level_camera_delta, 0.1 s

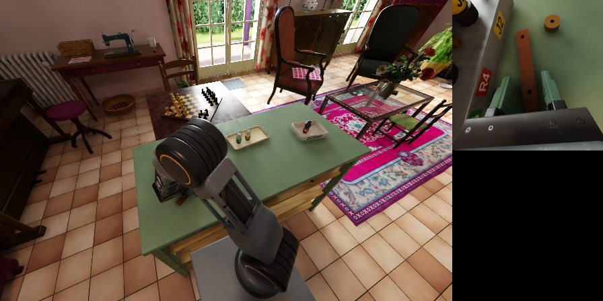R -130 627 416, 42 64 64, 84 0 -55, 43. Base. Camera 652, 0 73 69, 100 0 0

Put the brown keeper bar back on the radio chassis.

R500500500500500500460 B500500500
